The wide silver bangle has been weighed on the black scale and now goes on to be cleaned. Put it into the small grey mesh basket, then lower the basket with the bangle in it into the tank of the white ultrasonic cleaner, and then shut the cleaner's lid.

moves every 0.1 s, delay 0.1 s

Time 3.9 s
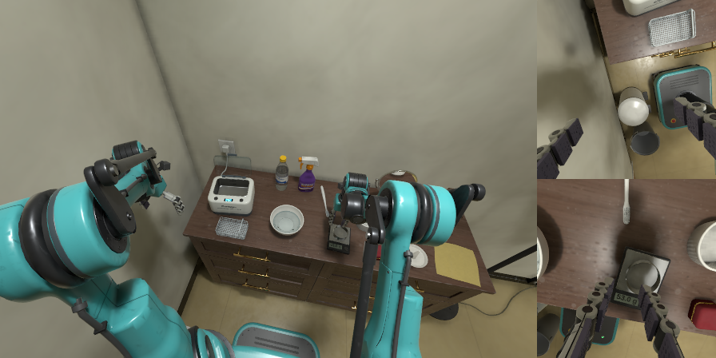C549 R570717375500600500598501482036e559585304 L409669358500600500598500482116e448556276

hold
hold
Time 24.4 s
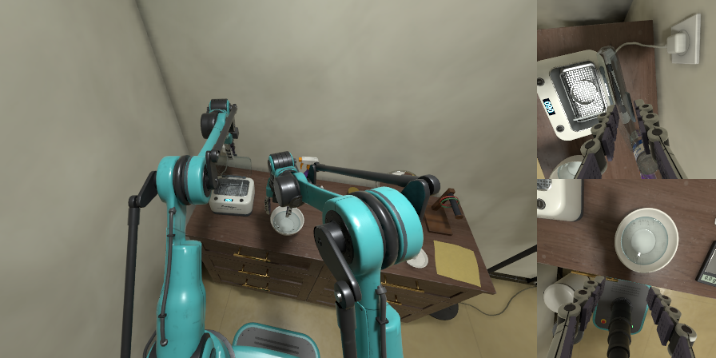C549 R507688371500600500598500482061e532570286 L456679437502598519508481598024e458587322

L497501453511500499500
L496507452512500499500
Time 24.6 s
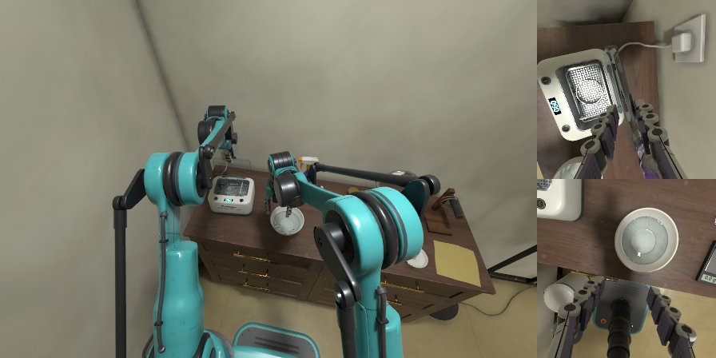C549 R507688371500600500598500482061e532570287 L455679430502597526508474596024e457579315

L496514454512500499500
L497521457511500499500
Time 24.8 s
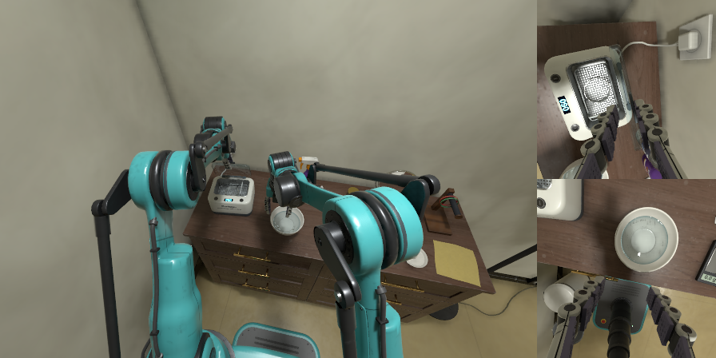C549 R507688371500600500598500482061e532570287 L455681422503594533508467594024e457573309

L497526460511500499500
L498531464511500499500
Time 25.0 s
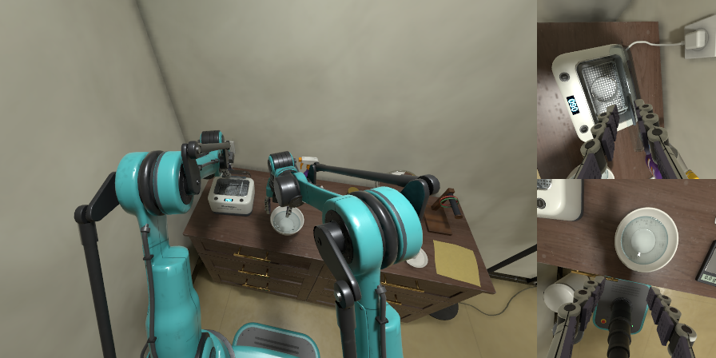C549 R507688371500600500598500482061e532570287 L454686415503592540507460591024e457570305

L498534468511500499500
L499535473510500499500
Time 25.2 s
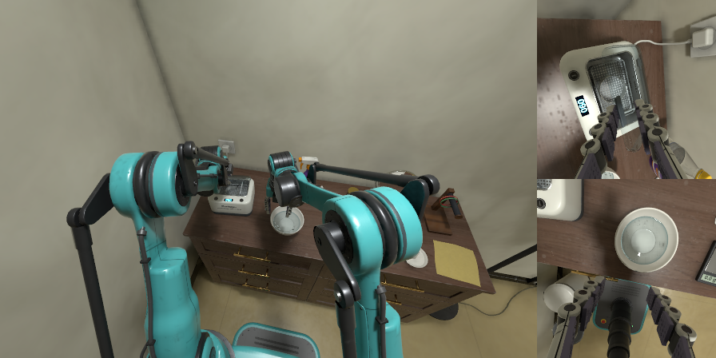C549 R507688371500600500598500482061e532570287 L454694409504588548507452588024e456570305

L499534479509500499500
L499530485507500500500
